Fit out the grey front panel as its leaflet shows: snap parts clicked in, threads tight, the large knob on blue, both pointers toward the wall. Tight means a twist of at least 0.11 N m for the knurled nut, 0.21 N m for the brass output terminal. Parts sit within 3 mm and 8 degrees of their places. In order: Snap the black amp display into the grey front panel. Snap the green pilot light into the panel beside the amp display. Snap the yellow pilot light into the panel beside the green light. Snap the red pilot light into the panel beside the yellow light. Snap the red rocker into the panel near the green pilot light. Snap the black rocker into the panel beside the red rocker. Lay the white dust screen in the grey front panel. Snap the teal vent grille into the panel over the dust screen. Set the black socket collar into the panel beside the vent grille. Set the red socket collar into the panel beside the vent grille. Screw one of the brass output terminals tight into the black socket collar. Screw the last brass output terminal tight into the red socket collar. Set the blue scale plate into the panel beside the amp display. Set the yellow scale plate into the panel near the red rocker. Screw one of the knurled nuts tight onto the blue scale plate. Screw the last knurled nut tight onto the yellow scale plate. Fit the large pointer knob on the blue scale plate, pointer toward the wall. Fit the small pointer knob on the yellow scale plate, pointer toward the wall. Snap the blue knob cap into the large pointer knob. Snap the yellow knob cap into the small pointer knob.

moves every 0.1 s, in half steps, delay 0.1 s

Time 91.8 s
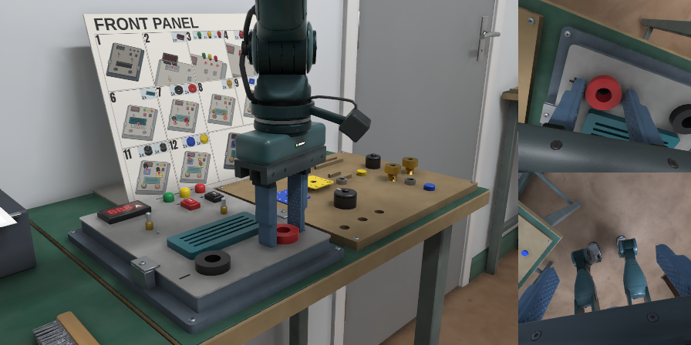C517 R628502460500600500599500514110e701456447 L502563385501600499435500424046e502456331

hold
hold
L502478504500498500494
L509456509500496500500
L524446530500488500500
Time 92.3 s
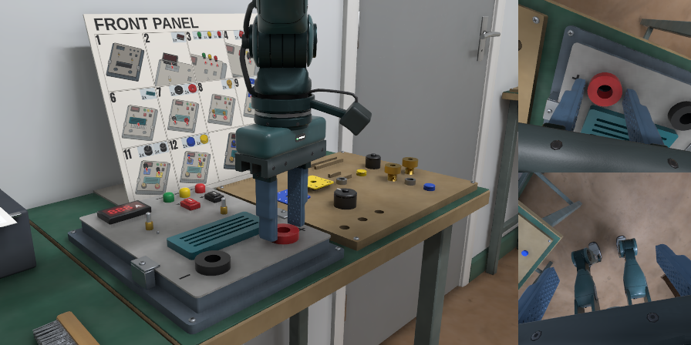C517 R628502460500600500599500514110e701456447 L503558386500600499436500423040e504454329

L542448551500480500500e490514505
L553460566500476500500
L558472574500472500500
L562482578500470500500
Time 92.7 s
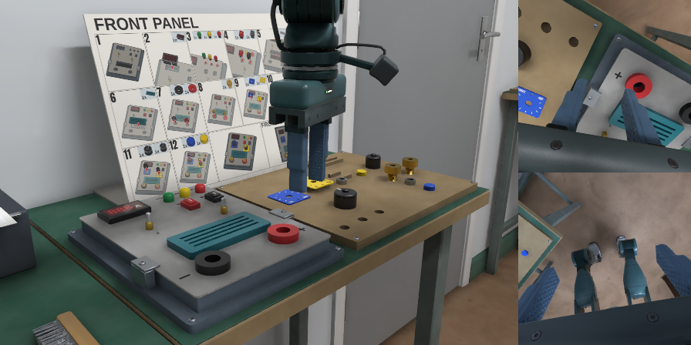C517 R628502460500600500599500514110e701456447 L514549400500600499450499413040e499460334

L562486580500468500500
L562490580500468500500
L562494580500468498500
L560498578500468500500
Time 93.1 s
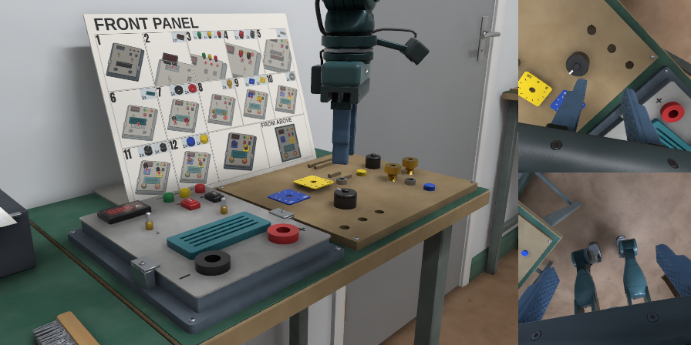C517 R628502460500600500599500514110e701456447 L528546417500600499473499404040e491483352

L560500580500468500500
L564502581502468500500e523602615
L564506579502470500500e535578612
L562508580500470500500e542560607
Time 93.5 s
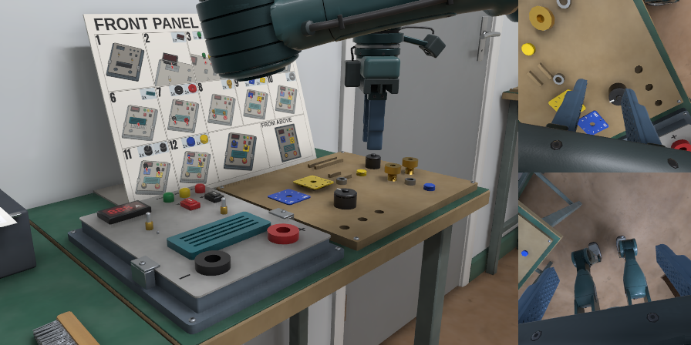C517 R628502460501600500599499514110e701456447 L542547435500600499497499400040e495506377

L562512578500470500500e544536599
L562516578500470500500e547524591
L562520578502470500500e552526582
L556528572502472500500
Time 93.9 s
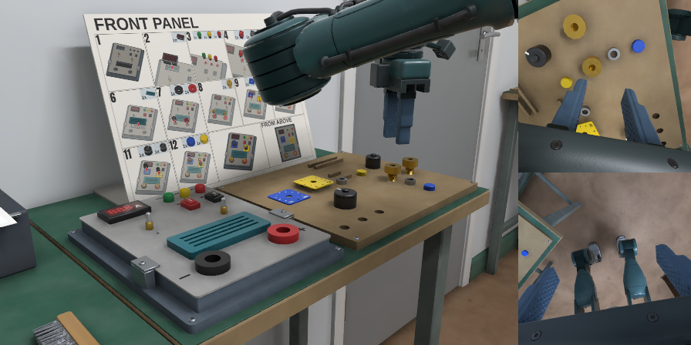C517 R628502460500600500599500514110e701456447 L555550452500600499520499402040e507513398

L549534562502476500500
L533536542502484500500
L516534521502492500500
L505522508
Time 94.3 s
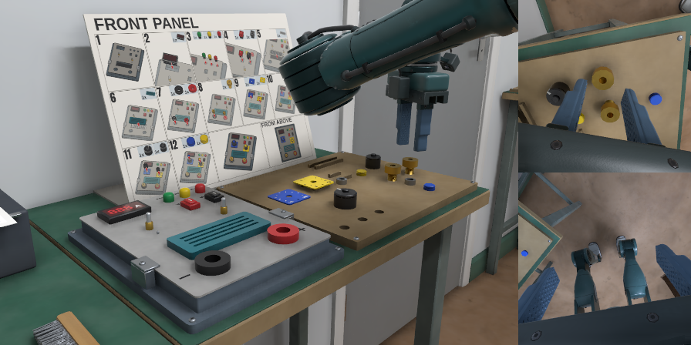C517 R628502460500600500599500514110e701456447 L563557462500600499533499406040e515517406

hold
L500500500500500500500
hold
L500502500
L500510500
L498520500
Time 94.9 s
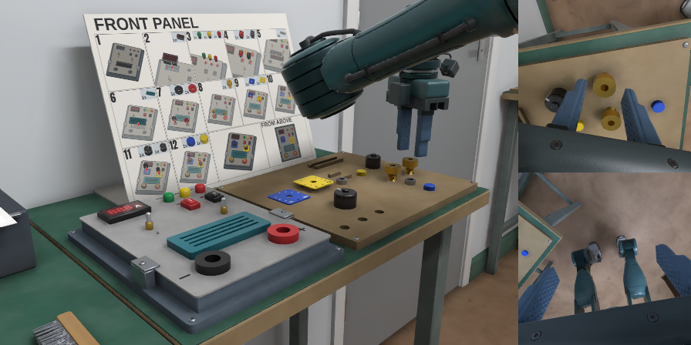C517 R628502460500600500599500514110e701456447 L564559462500600499533499406040e515518406

L500522500
L500520500
L500512500
L500506500
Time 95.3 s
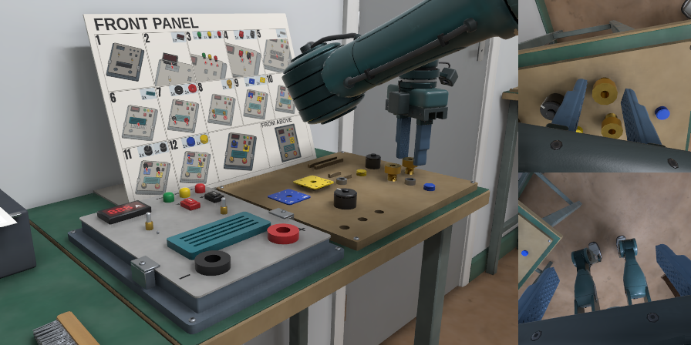C517 R628502460500600500599500514110e701456447 L563563462500600499533499406040e516520405

hold
hold
L500500500500500500460
hold
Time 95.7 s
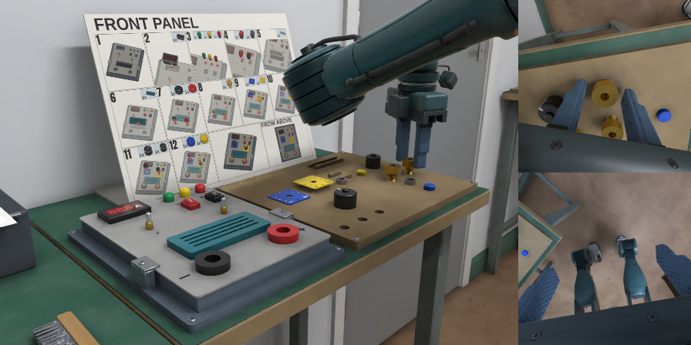C517 R628502460500600500599500514110e701456447 L563563462500600499533499406040e516520405

hold
hold
hold
hold
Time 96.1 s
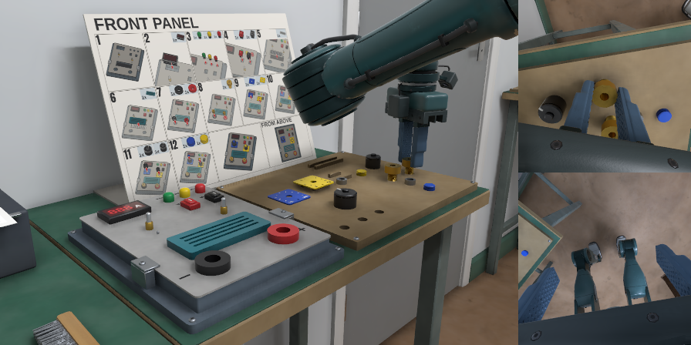C517 R628502460500600500599500514110e701456447 L563563462500600499533499406025e516520405

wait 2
L498476498500498500500
L493450490500496500500
L476438472500490500500
L458438451500482500500
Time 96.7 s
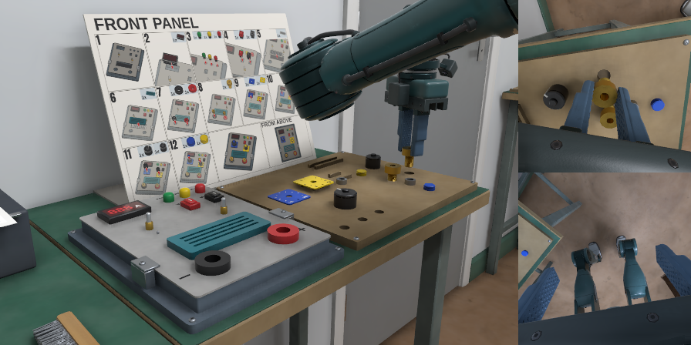C517 R629503460500600500599500514110e701456447 L561555459500600500537500407025e513517404

L447450436500478500500e445470442
L440464426498476500500
L436474423498472500500
L436480423498472500500
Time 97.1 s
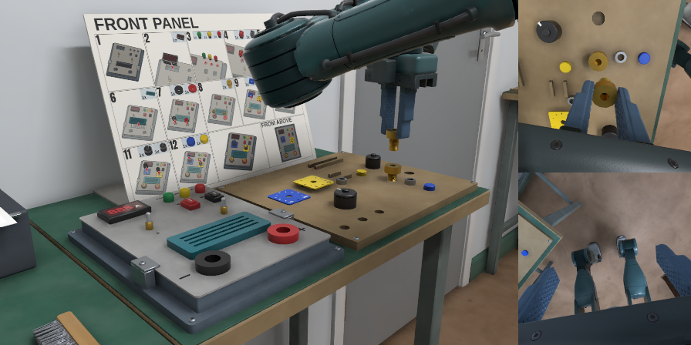C517 R628502460500600500599500514110e701456447 L548546444500600500554500416025e501510388

L436484421498472500500
L434488421498472500500
L434492421500472498500
L434494421500472498500
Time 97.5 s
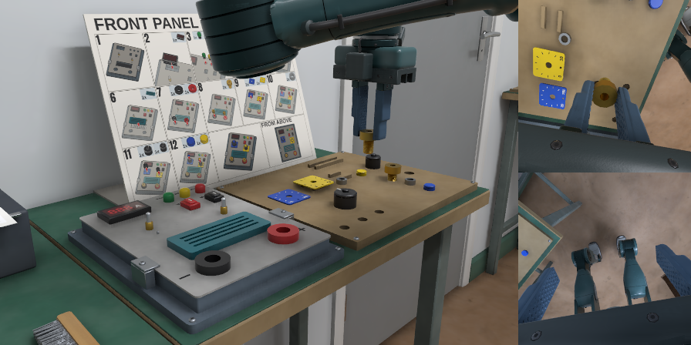C517 R628502460500600500599500514110e701456447 L533543427500600500570499429025e492496364

L434494423500472500500
L434496423498472500500e522346398
L432500421498472500500e544348414
L434500423500472502500
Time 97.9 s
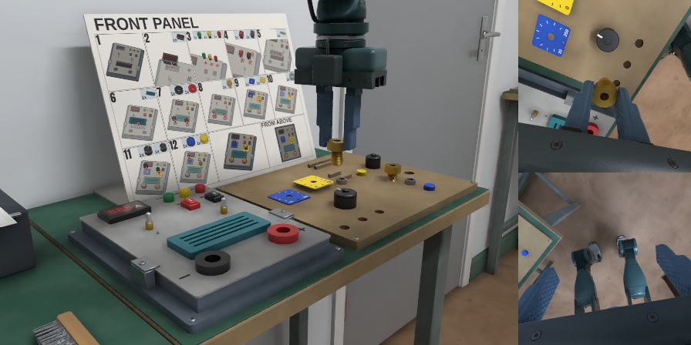C517 R628503460500600500599500514110e701456447 L518543409501600499584499446025e496464342

L432502423502470502500
L432504421500472500500
L432508421500472500500
L434510423500472500500
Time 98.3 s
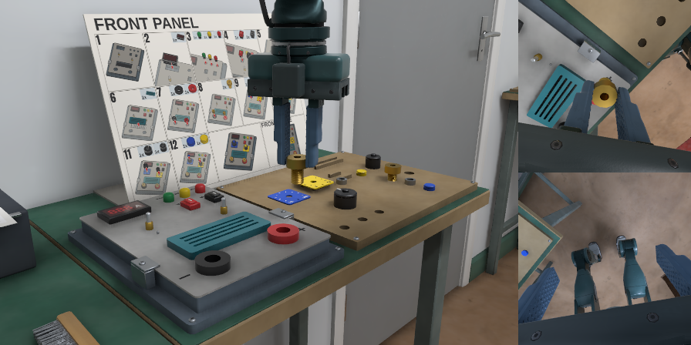C517 R628502460500600500599500514110e701456447 L504544392501600500594499465025e507448328

L434512423498472500500
L434516423498472500500
L438522426500474500500
L445526434500476502500
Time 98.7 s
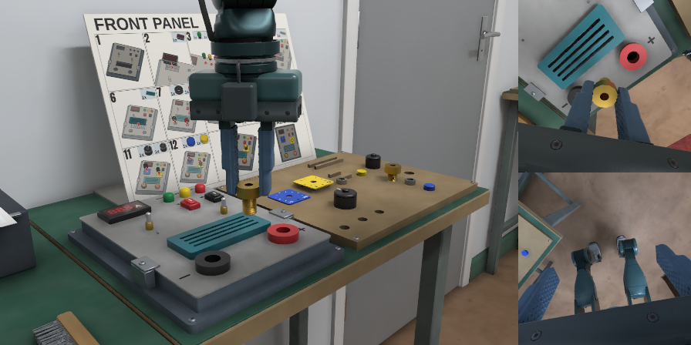C517 R628502460500600500599500514110e701456447 L489548375501600500599499486025e513445322

L460526453498484502500
L476524472498490500500
L489514489
hold
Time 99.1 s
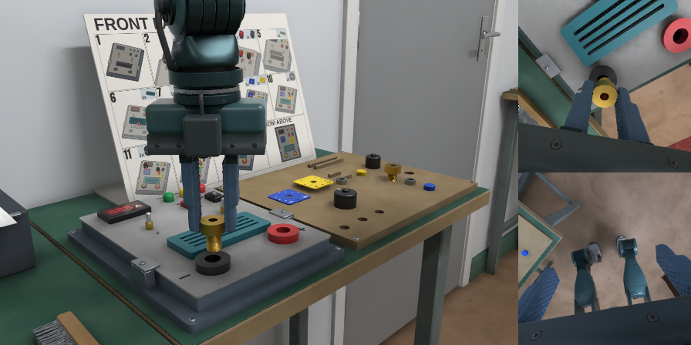C517 R628502460500600500599500514110e701456447 L483553368501600499600499495025e513447321

hold
L500504500
L500510500
L500516500
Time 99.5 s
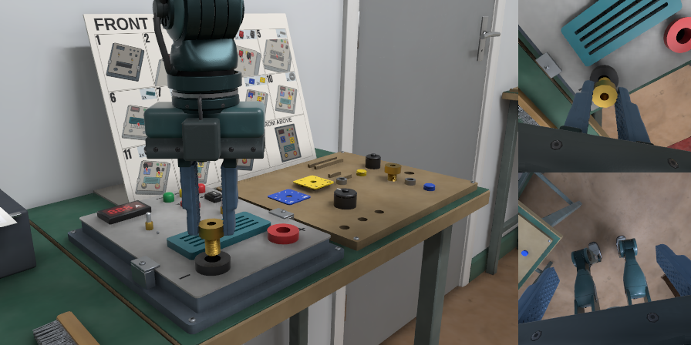C517 R628502460500600500599500514110e701456447 L483554368501600499600499495025e512447322

L500518500
L500512500
hold
hold
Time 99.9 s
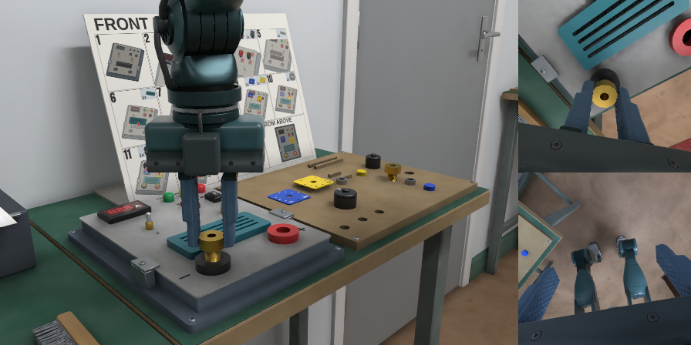C517 R628502460500600500599500514110e701456447 L483556368501600499600499495025e511448323

L500508500
L500518500500506500500
L500514500500528500500
L500504502500556502500
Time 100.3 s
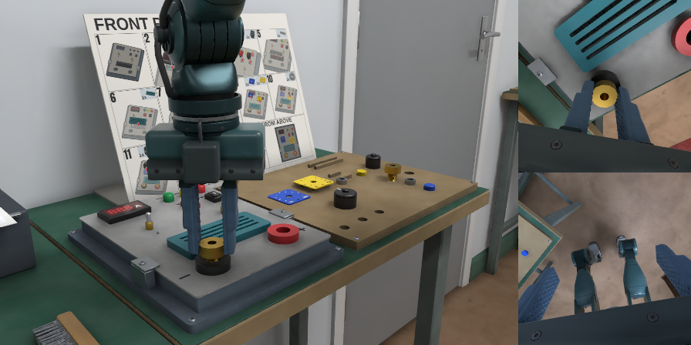C517 R628502460500600500599500514110e701456447 L483558368501600499599499486025e510449323

L500504500500582500500
L500504500502600500500e501518484
L500504500502608500500
L500504500500610500500
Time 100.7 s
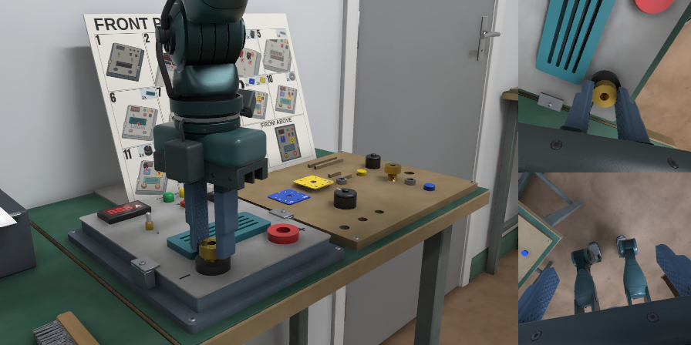C517 R629502460500600500599500514110e701456447 L483558368500600499566499425025e510452320

L500504500500610500500
L500504500500610500500
L500504500500610500500e501516488
L500504500500610500500
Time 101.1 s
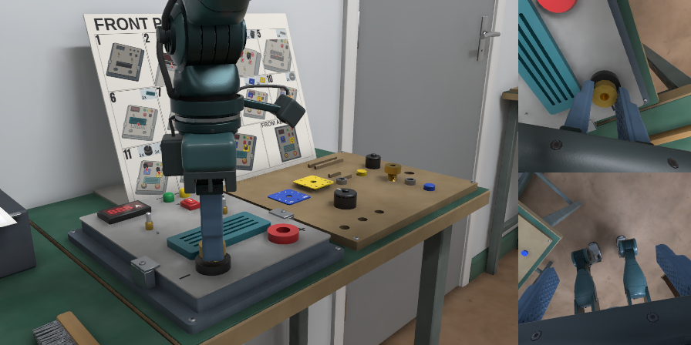C517 R629503460500600500599500514110e701456447 L483558368500600499489499401025e511454318

L500504500500610500500
L500504500500610500500
L500504500500610500500
L500504500500610500500e499514492
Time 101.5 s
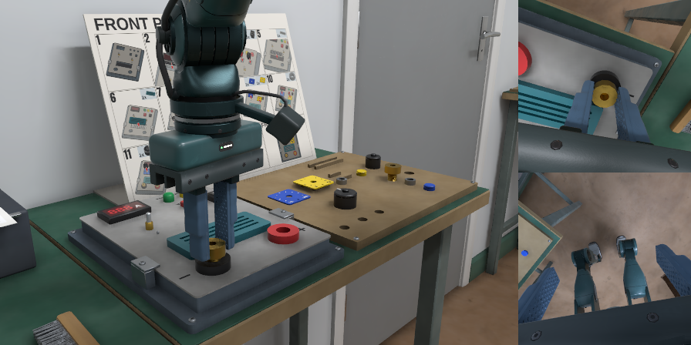C517 R629502460500600500599500514110e701456447 L483558368500600499419500441025e511456316

L500504500500610500500
L500504500500612500500
L500504500500610500500
L500504500500610500500e500512496
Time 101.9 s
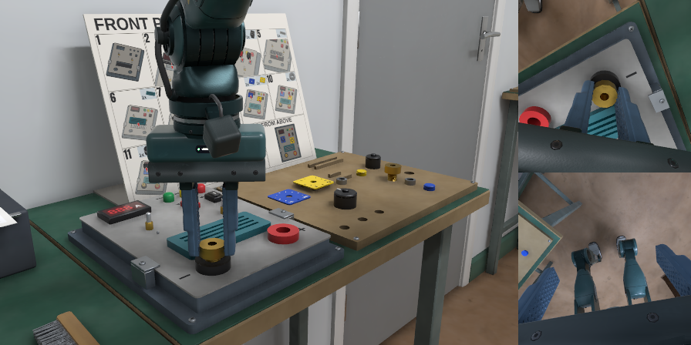C517 R628502460500600500599500514110e701456447 L483558368500600500402500519025e511458315

L500504500500610500500
L500504500500610500500
L500504500500610500500
L500504500500610500500e500512494
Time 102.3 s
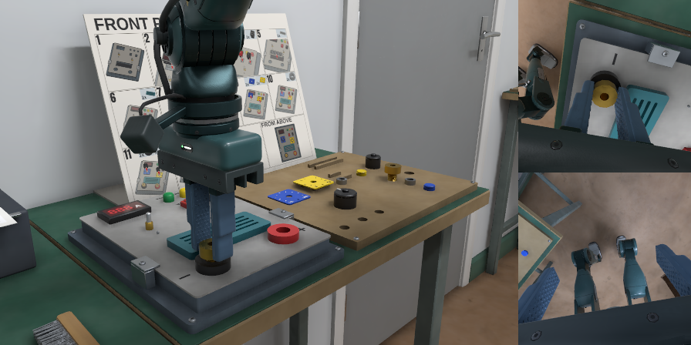C517 R629502460500600500599500514110e701456447 L483558368500600500448501586025e511460314

L500504500500610500500
L500504500500610500500
L500504500500610500500
L500504500500608500500
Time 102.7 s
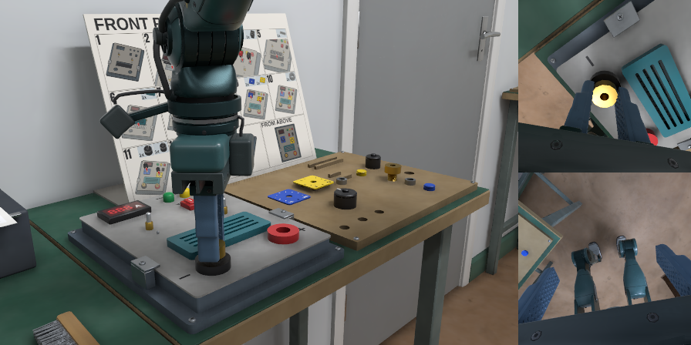C517 R629502460500600500599500514110e701456447 L483559368501600499529501596025e511461313

L500504500500592500500e500510496
L500504500500570500500
L500504500500540500500
hold
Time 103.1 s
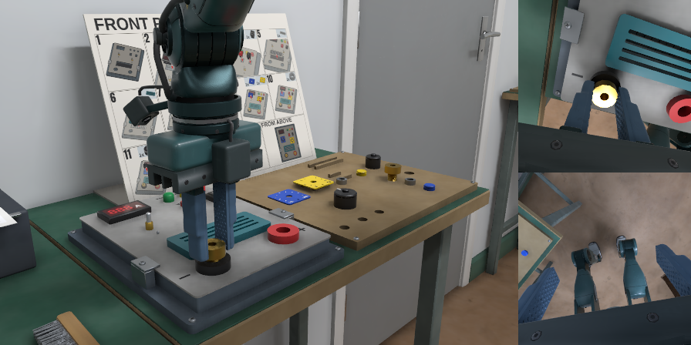C517 R629502460500600500599500514110e701456447 L483559368501600499573500569025e511462312

hold
L500504500500500500510
L500504500500500500509
hold
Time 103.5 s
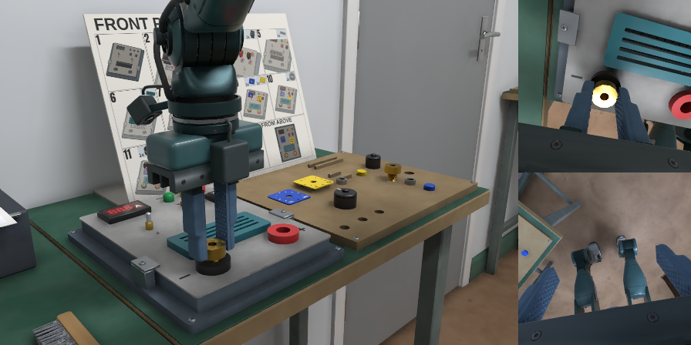C517 R628502460500600500599500514110e701456447 L483559368501600499573500568034e511462312

hold
L500500500500496500500
L500500500500472500500
L500500500500442500500
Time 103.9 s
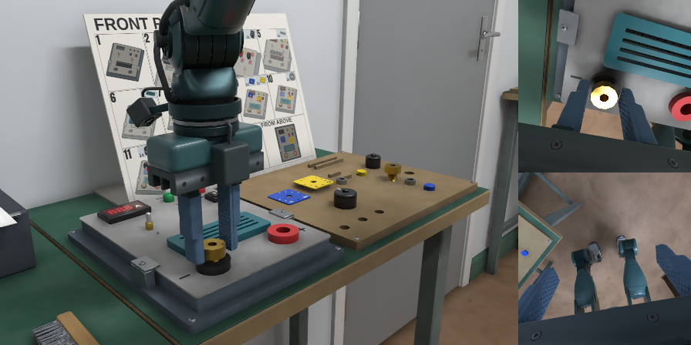C517 R628502460500600500599500514110e701456447 L483559368501600499567500574034e511462313

L500500500500416500500e502498498
L500500500500400500500
L500500500500392500500
L500498500500390500500
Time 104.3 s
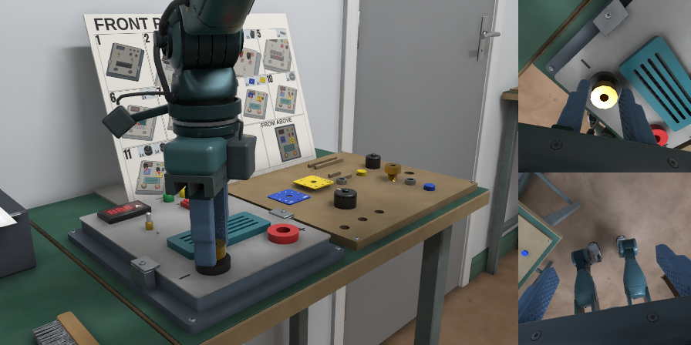C517 R628502460500600500599500514110e701456447 L483559368501600499501501600034e511461313

L500498500500392500500e500496502
L500500500500392500500
L500500500500390500500
L500500500500392500500e498494506
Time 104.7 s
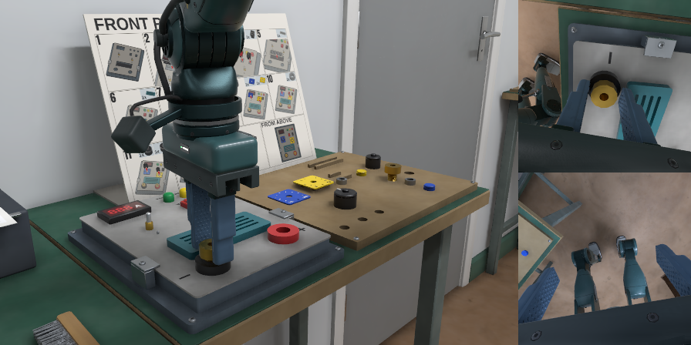C517 R628502460500600500599500514110e701456447 L483559368500600500427500568034e511459314

L500500500500392500500
L500500500500392500500
L500500500500390500500e498496504
L502500500500390500500
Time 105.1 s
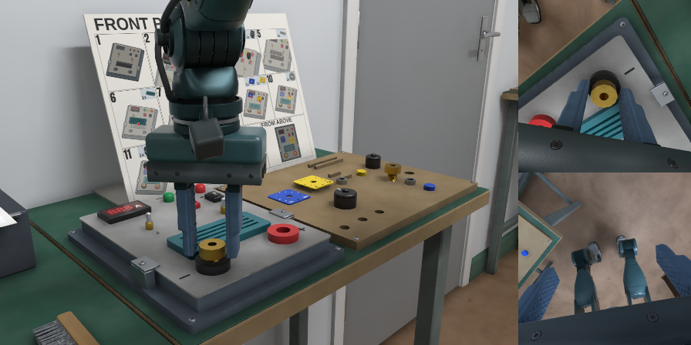C517 R628502460500600500599500514110e701456447 L483559368500600499400500492034e511458315

L500500500500392498500
L500498500500392498500
L500498500500392500500e499492508
L500500500500390500500
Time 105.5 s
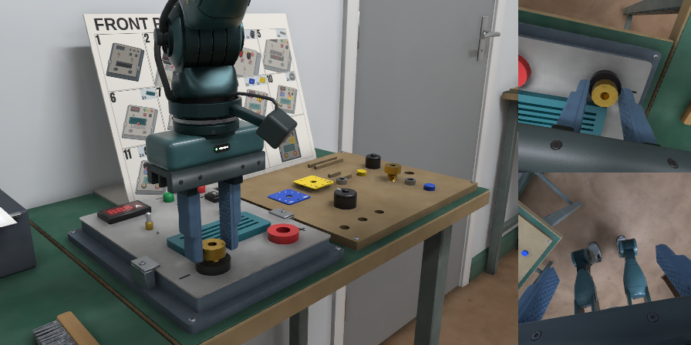C517 R628502460500600500599500514110e701456447 L483559368500600499438499421034e510456317

L500500500500392500500
L500500502500392500500e498492506
L500500500500392500500
L500500500500392500500
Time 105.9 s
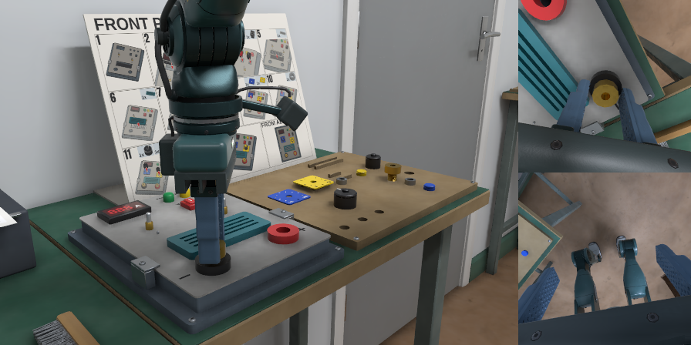C517 R628502460500600500599500514110e701456447 L483559368500600499516499401034e510454319

L500498500500392500500
L500498500500392500500e501490508
L500500500500390500500
L500500500500394500500
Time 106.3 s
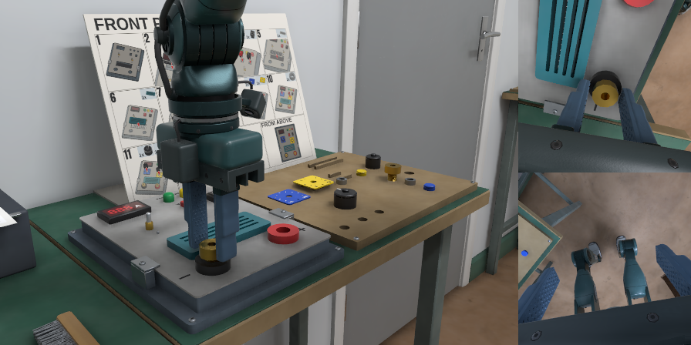C517 R628503460500600500599500514110e701456447 L483559368501600499584499446034e510451321

L500500500500410500500
L500500500500428502500e500494506
L500500500500460502500
L500500500500486500500
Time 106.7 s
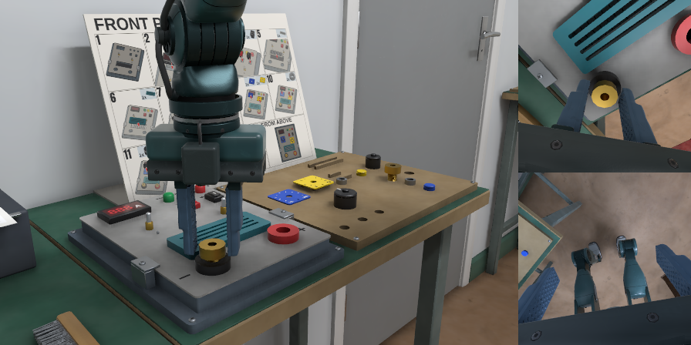C517 R628502460500600500599500514110e701456447 L483559368500600499600500496034e510450323

hold
L500500500500502500466
hold
hold
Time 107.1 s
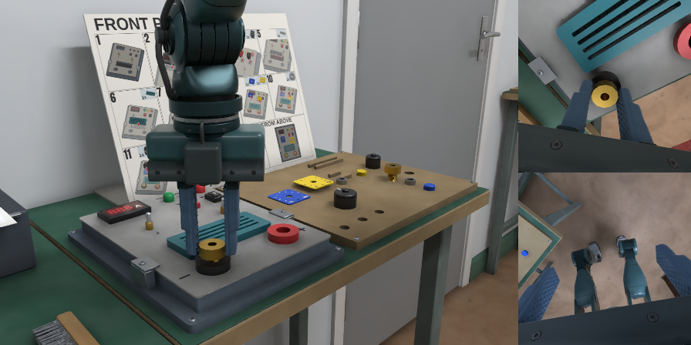C517 R628502460500600500599500514110e701456447 L483559368500600499600500496026e510450323

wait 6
L498500498
hold
hold
L498500498500528500500
L498500498500560500500
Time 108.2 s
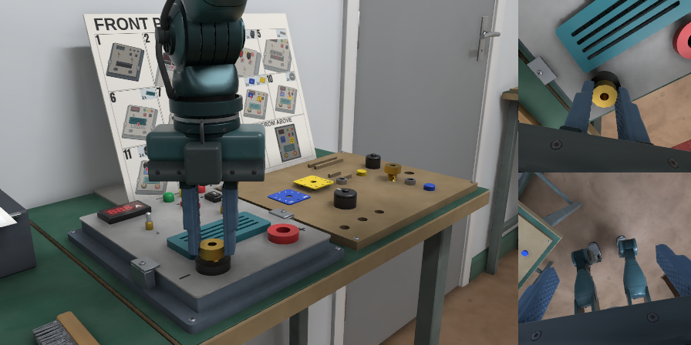C517 R628502460500600500599500514110e701456447 L483559368500600499599500488025e510450322

L498500498500586500500
L498500498500602500500
L498500498500610500500
L498500498500612500500
